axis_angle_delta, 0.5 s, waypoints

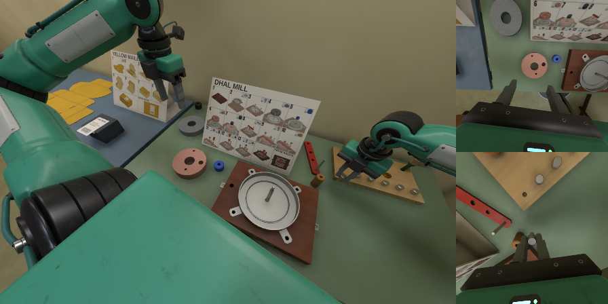R 564 -132 99, 1 0 -100, -31 -95 0, 18. L 367 409 302, 0 0 -100, 0 -100 0, 65. Base. Camera 119 44 547, 54 36 -76, 56 -83 0

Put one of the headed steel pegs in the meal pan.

right position: -14.5 4.5 1.4; rotation: -0.01 0.00 1.00 36.4; gripper: 0.0
left position: 0.0 0.0 0.0
base: 0.0 0.0 0.0
